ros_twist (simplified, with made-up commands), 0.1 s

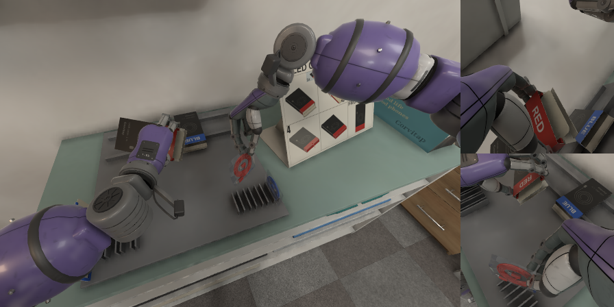R 427 -156 166, -56 12 -82, 73 53 -42, 4, tips 15 37 124, 24 55 125, 6 55 125, -11 43 56. L 527 19 149, 72 -9 -69, -60 41 -68, 82, tips 14 2 125, 23 -95 126, 6 -95 126, -10 -43 56. Base. Head -19 49. Camera 167 -25 488, 62 -21 -76, -32 -95 0

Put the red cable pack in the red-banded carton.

right_twist: {linear: {x: 0.018, y: 0.020, z: 0.006}, angular: {x: -0.25, y: 0.25, z: -0.64}}
right_gripper: {position: 0.000}
right_thumb: {thumb_x: 0.000, thumb_y: 0.000, thumb_z: 0.000}
right_index: {index_x: 0.000, index_y: 0.000, index_z: 0.000}
right_middle: {middle_x: 0.000, middle_y: 0.000, middle_z: 0.000}
right_ring: {ring_x: 0.000, ring_y: 0.000, ring_z: 0.000}
left_twist: {linear: {x: 0.000, y: 0.000, z: 0.000}, angular: {x: 0.00, y: 0.00, z: 0.00}}
left_gripper: {position: 0.067}
left_thumb: {thumb_x: 0.000, thumb_y: 0.000, thumb_z: 0.000}
left_index: {index_x: 0.000, index_y: 0.000, index_z: 0.000}
left_middle: {middle_x: 0.000, middle_y: 0.000, middle_z: 0.000}
left_ring: {ring_x: 0.000, ring_y: 0.000, ring_z: 0.000}
cmd_vel: {linear: {x: 0.000, y: 0.000}, angular: {z: 0.00}}
head: {pan: 0.00, tilt: 0.00}
